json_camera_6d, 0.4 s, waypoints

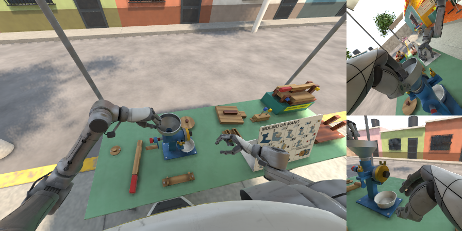R 261 175 641, -69 45 57, -31 -89 33, 35, tips 14 25 134, 26 76 135, 7 76 135, -11 43 71. L -82 51 562, 42 47 77, -89 40 24, 0, tips 18 -44 133, 26 -58 135, 7 -56 136, -11 -46 60. Base. Head -12 49. Camera 761, 0 -66 -75
{"right": {"position": [0.261, 0.175, 0.641], "rotation": [-0.652, -0.047, -0.757, -0.314, -0.892, 0.326], "gripper": 0.035, "thumb": [0.014, 0.025, 0.134], "index": [0.026, 0.076, 0.135], "middle": [0.007, 0.076, 0.135], "ring": [-0.011, 0.043, 0.071]}, "left": {"position": [-0.082, 0.051, 0.562], "rotation": [0.199, 0.785, -0.587, -0.886, 0.401, 0.235], "gripper": 0.000, "thumb": [0.018, -0.044, 0.133], "index": [0.026, -0.058, 0.135], "middle": [0.007, -0.056, 0.136], "ring": [-0.011, -0.046, 0.060]}, "base": [0.000, 0.000, 0.000], "head": [-0.201, 0.852]}

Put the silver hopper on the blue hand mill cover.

{"right": {"position": [0.262, 0.176, 0.641], "rotation": [-0.653, -0.048, -0.756, -0.313, -0.892, 0.327], "gripper": 0.035, "thumb": [0.014, 0.024, 0.134], "index": [0.026, 0.076, 0.135], "middle": [0.007, 0.076, 0.135], "ring": [-0.011, 0.044, 0.071]}, "left": {"position": [-0.082, 0.054, 0.563], "rotation": [0.199, 0.785, -0.587, -0.885, 0.401, 0.238], "gripper": 0.000, "thumb": [0.018, -0.072, 0.120], "index": [0.022, -0.043, 0.129], "middle": [0.005, -0.039, 0.125], "ring": [-0.011, -0.046, 0.060]}, "base": [0.000, 0.000, 0.000], "head": [-0.200, 0.853]}
